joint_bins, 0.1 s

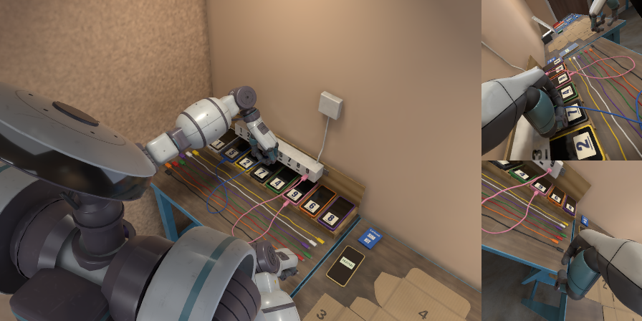R joints -5 27 -20 140 -10 -101 55, 360 -215 54, -12 0 -99, 87 -48 -11, 5, tips 25 40 134, 26 76 135, 9 55 93. L joints 62 11 -40 57 74 -89 -76, 762 -4 100, -2 -1 -100, 25 97 -2, 0, tips 24 -46 133, 28 -66 135, 9 -54 89. Torso joints 554. Base. Camera -199 -361 1177, 62 29 -72, 41 -91 -1

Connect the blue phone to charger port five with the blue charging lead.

128 128 128 128 128 128 128 11 128 128 128 128 128 128 128 128 128 129 127 128 127 128 128 127 0 128 128 128 128 128 128 128 128 128 128 128 128 128
